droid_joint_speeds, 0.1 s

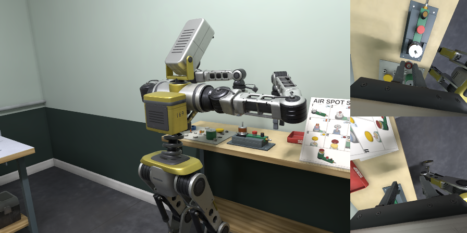R joints 119 96 -102 131 99 -104 -54, 276 -369 159, 0 0 -100, -100 -3 0, 58. L joints 99 -3 -89 79 99 -92 -4, 402 -95 154, 0 0 -100, -100 -6 0, 21. Torso joints 404. Base. Camera -975 -908 536, 71 67 -23, 67 -74 -6

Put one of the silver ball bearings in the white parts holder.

[0.00, 0.02, 0.00, 0.00, 0.00, 0.00, -0.01, 0.47, -0.22, 0.53, -0.12, 0.18, -0.21, 0.12, -0.36, 0.89, 0.000, 0.000, 0.000, 0.00]
